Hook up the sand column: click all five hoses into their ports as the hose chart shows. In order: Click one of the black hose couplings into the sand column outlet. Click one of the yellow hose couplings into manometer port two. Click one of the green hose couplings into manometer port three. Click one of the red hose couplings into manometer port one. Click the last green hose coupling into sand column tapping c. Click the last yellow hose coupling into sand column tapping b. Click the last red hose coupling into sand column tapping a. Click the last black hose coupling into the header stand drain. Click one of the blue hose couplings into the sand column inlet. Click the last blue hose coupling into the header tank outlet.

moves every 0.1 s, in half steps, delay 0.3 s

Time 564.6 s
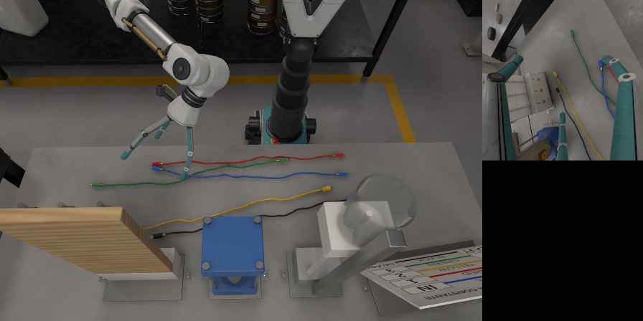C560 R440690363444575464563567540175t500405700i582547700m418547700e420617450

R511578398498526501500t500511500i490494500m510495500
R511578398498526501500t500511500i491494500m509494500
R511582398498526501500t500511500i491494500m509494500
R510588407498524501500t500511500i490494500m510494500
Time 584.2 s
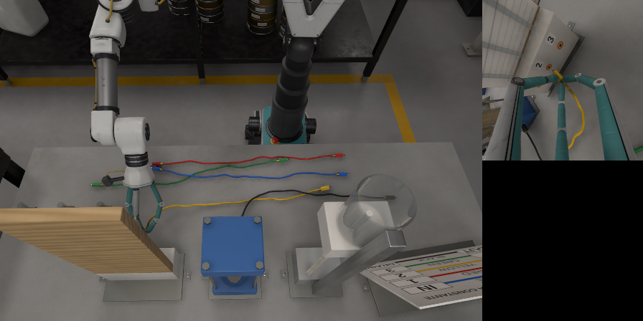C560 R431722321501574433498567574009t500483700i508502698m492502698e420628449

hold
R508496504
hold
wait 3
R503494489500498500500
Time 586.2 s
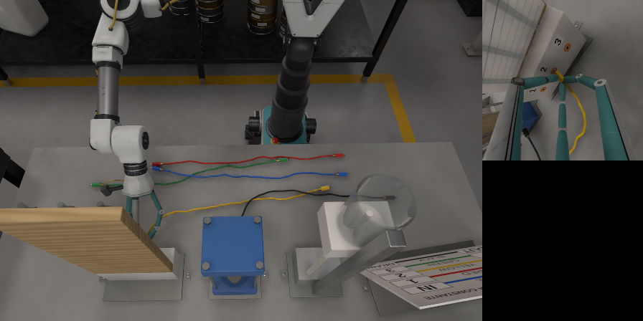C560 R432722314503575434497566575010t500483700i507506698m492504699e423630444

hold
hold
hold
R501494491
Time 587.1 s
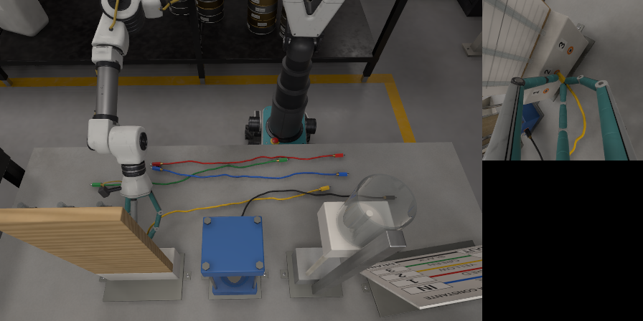C560 R431721313503575434497566575013t500483700i506509698m491507699e423631443

R505486477
hold
R505496484
R507496489
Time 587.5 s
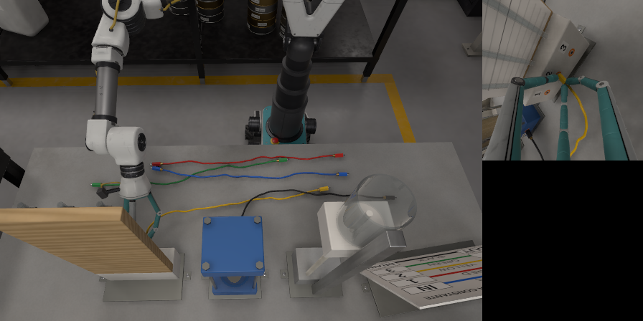C560 R431720312503575434497566575016t500483700i506511699m491510699e424631442

R506498498
R504502507
R501504516
R500506521
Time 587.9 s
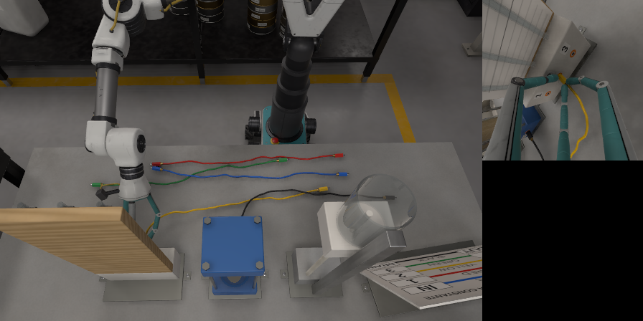C560 R431721311503575434497566575016t500483700i507511699m491510699e424631441

R500504519
hold
R502498512
hold
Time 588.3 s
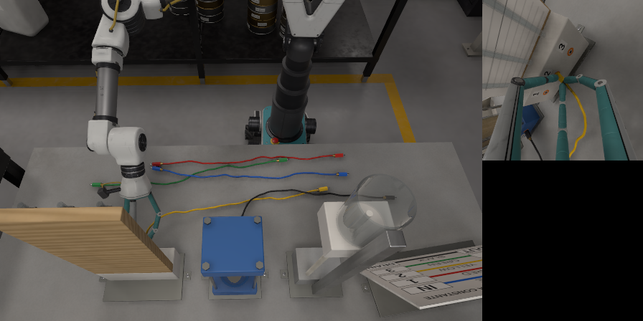C560 R431722313503574433497567574009t500483700i507503698m492502698e423631444

hold
Ri489500496m513499495
hold
hold
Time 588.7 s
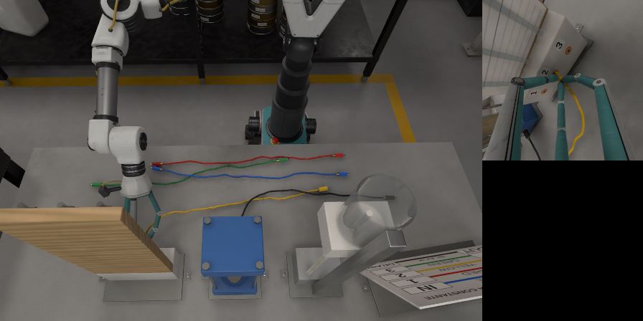C560 R431722314503574433497567574007t500483700i506501698m493500698e422631444

hold
Ri510509502m492510502
R503494503i512510503m490511502
R503490503i513510503m489511502e502494499
R504480505i504502501e499492503
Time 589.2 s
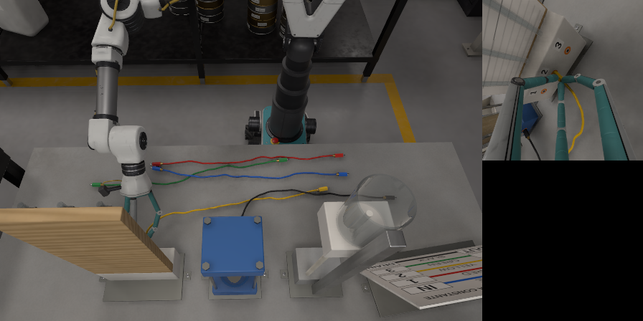C560 R431722314503574433497567574007t500483700i506501697m493500698e422631444

R504460513i498498500m501499500
R502444531500502500500i497497499m503497500
R491438551500516500500
R478448568500530500500
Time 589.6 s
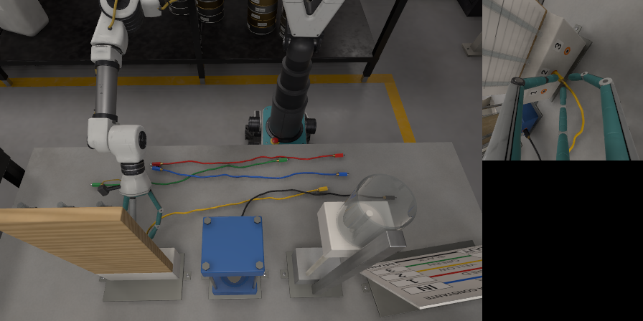C560 R431721314503574433497567574026t500483700i517511700m482512700e422629445

R469468569500542500500m501499500
R465486562500546500500
R464500551502548499500
R462504546502548499500
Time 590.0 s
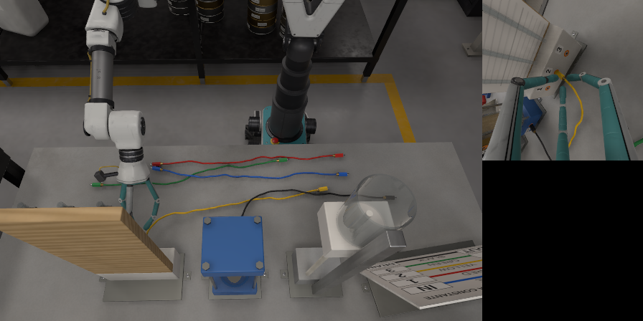C560 R429713321498574433502567574021t500483700i514508699m485509700e419624451

R462504544501548502500
R460504544501550502500e501492496
R460506546501550502500
R462504544500550500500
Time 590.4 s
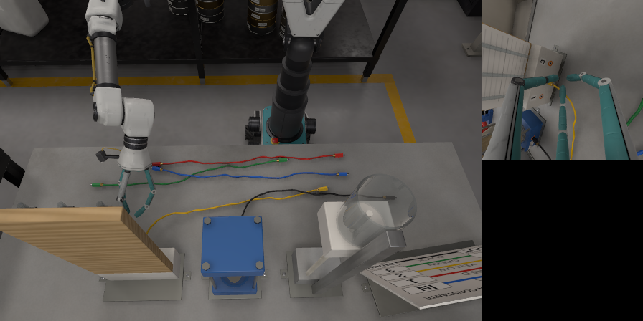C560 R420712331479574437524567570020t500483700i514508699m486508700e417621457

R462504544500548500500
R462506544501548502500
R460508544501548502500
R461508542501548502500
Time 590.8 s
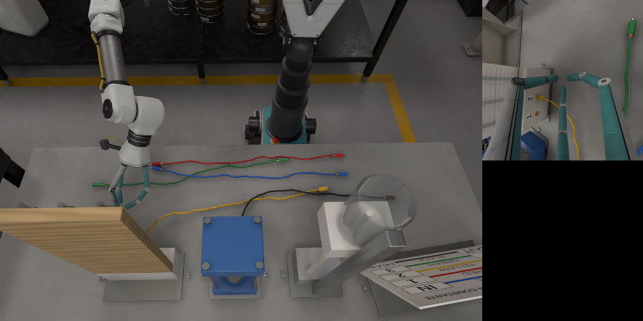C560 R413714338464574444541567562020t500483700i514508699m486508700e417620457

R461510542500548500500
R459510543500548500500
R459514543500548500500
R459514543501548502500
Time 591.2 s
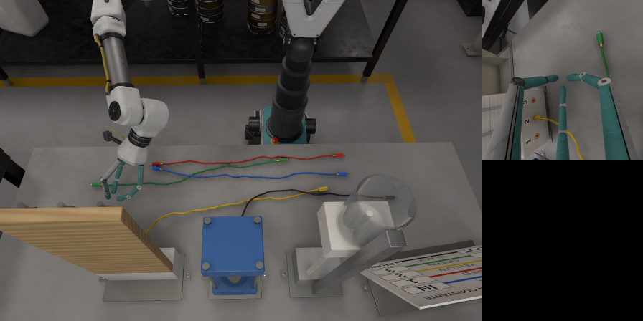C560 R405716346450574456556567549020t500483700i514508699m486508700e417621455

R459516543501548502500e516504463
R459518543501548502500
R458528541500548500500
R460540538500546500500
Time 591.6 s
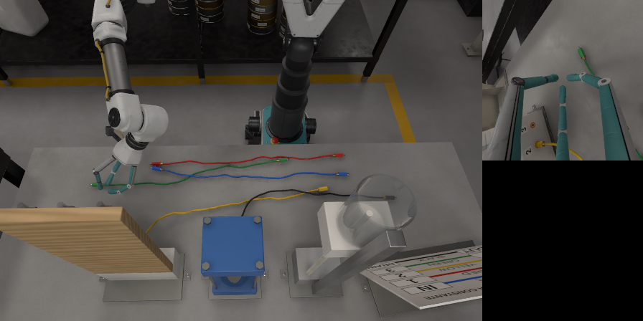C560 R396719355439574473568567529020t500483700i514508699m486508700e419622450

R468542531500536500500
R480536523500524500500
R490522514500514500500
R494512508
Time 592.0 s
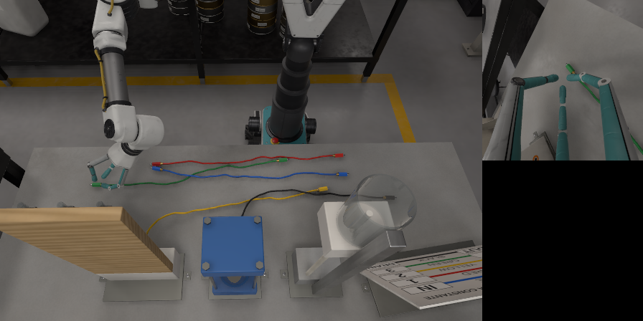C560 R389723361434574489573567512020t500483700i514508699m486508700e421623446

R499504504
hold
hold
hold
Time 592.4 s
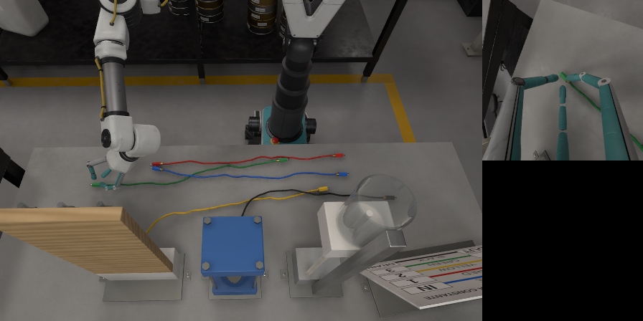C560 R386728365433574496574567504020t500483700i514508699m486508700e423626443

hold
hold
hold
R499498503
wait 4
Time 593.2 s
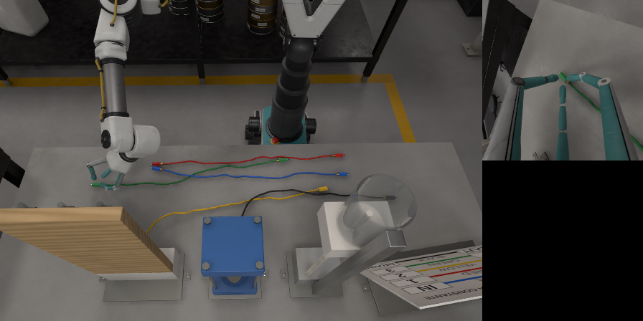C560 R386729365433574496574567504020t500483700i514508699m486508700e423626442

R495510497500506500500
R487522494500508500500
R489530493500508500500
R495530497
R501522502
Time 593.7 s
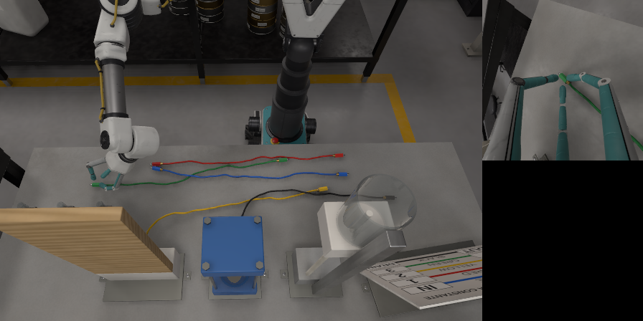C560 R385730365433574498574567503020t500483700i514508699m486508700e423626442

R501516504
hold
hold
R501502502
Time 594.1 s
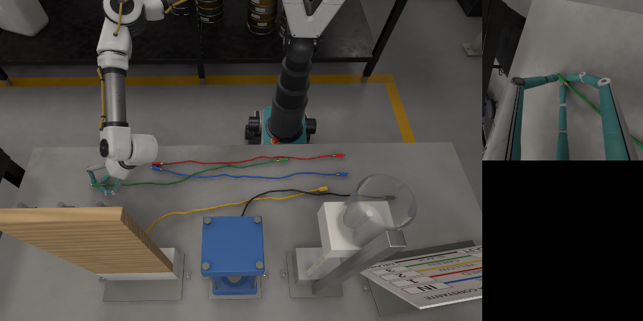C560 R384735364433574499574567501019t500483700i514508699m486507699e426629438

Rm499502501
Ri499503501m499503501
Rm498503501
Ri478490493m522489492
hold
Ri482491494
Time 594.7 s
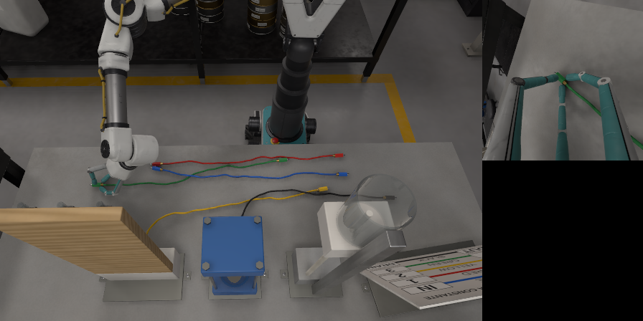C560 R384736364433574499574567501018t500483700i514506699m487506699e426630438

Ri485499496m515499496
Ri485501496m514501496
hold
hold
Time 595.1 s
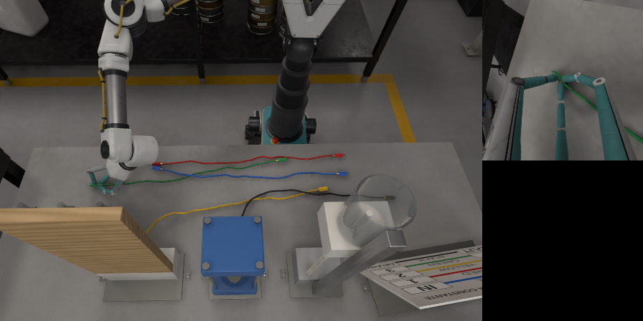C560 R384736364433574499574567501009t500483700i508500698m493499697e426630438

hold
hold
hold
R503478503
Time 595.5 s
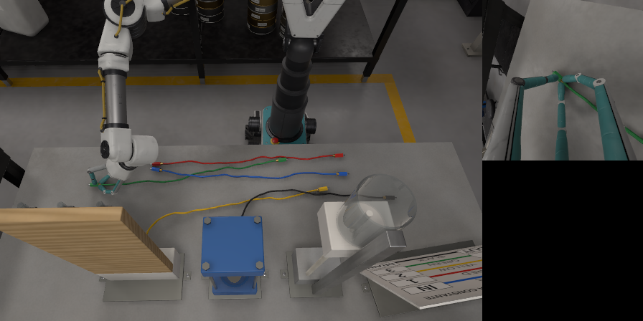C560 R384736364433574499574567501009t500483700i508502698m492501698e426630438

R504460501500498500500
R514440491500484500500
R526432481500470500500
R534436474500458500500
R536446469500454500500e481474538
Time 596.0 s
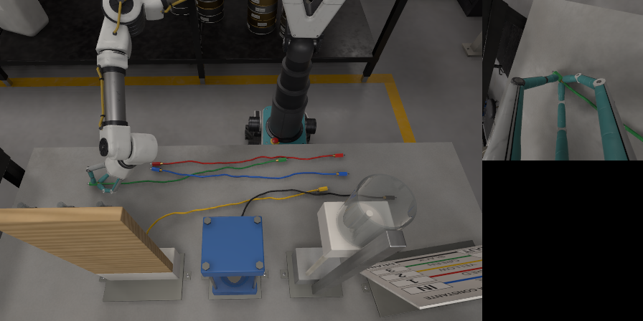C560 R384733364433574499574567501009t500483700i508502698m492501698e425629439

R536456469501452502500
R536462468500452500500
R536466469500452500500
R535466470500452500500
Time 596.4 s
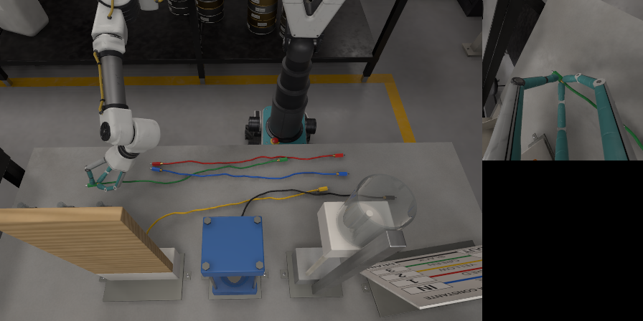C560 R389723358435575484572567518009t500483700i508502698m492501698e421624446

R534470468498452501500
R534474468498452501500
R534482468498452501500
R534488468500452500500
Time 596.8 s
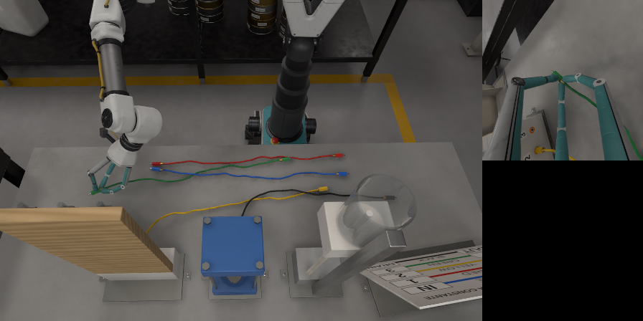C560 R396717350443574465563567540009t500483700i508502698m492501698e418621454

R533492466500450500500
R533496466500450500500
R533500466497452499500e495500512
R533504466497452499500
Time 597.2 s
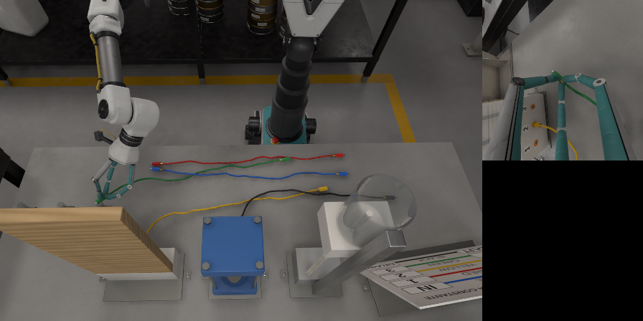C560 R401716345453574452551567554009t500483700i508502698m492501698e416622458

R531504467499452498500
R531504467500450500500
R531506465500450500500
R531508459498452501500
